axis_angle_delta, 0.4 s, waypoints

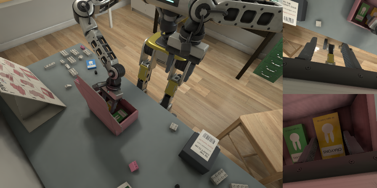R 486 -49 22, 37 -6 -93, -15 -99 0, 64. L 368 214 327, 14 0 -99, 0 -100 0, 60. Base. Camera 764 325 699, -52 -33 -79, -58 81 5

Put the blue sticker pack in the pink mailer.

right position: -0.2 -0.3 5.5; rotation: 0.14 0.05 0.99 0.2
base: 0.0 0.0 0.0
